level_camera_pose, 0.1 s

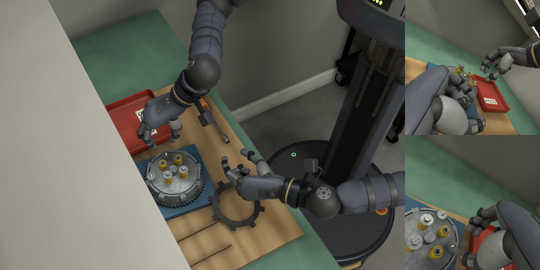R -95 984 666, 0 100 -1, -97 0 -23, 30, tips 15 24 124, 24 69 125, 6 70 125, -10 40 66, -22 39 60. L 75 978 616, -43 21 88, 90 0 44, 18, tips 15 -23 124, 15 -70 125, 7 -43 74, -10 -40 66, -21 -39 59. Base. Camera 1117, 0 82 57, 100 0 0
R476746417500600499403500477030t500500500i500500500m500500500r500500500l500500500 L519745404457521588590500544018t500500500i500500500m500500500r500500500l500500500 B500500500

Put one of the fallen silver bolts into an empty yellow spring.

R477748415500600500403500477030t500501500r500500499 Lm499499500r500500499l499500499
